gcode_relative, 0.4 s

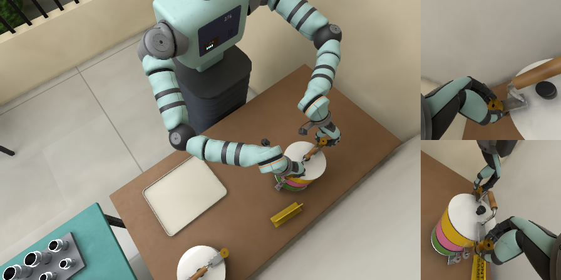R 606 -102 207, 0 0 -100, 62 79 0, 20, tips 12 24 104, 18 56 106, 3 56 106. L 597 80 208, 0 0 -100, -87 -50 0, 20, tips 13 -23 104, 18 -56 105, 3 -56 105. Base. Camera 660 -436 1020, -37 22 -90, 61 79 -6

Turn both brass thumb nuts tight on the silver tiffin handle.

T1 G91 G1 X0.8 Y0.8 Z0.1 A-0.5 B0.3 C-35.5 S4.1
T1 M100 (thumb) 0.9 1.1 -0.3
T2 G91 G1 X0.0 Y0.6 Z0.8 A0.2 B0.1 C-35.3 S4.6
T2 M100 (thumb) -0.7 -1.9 -0.4
T2 M100 (index) -0.5 1.2 -0.9
T2 M100 (middle) 0.8 1.2 0.1
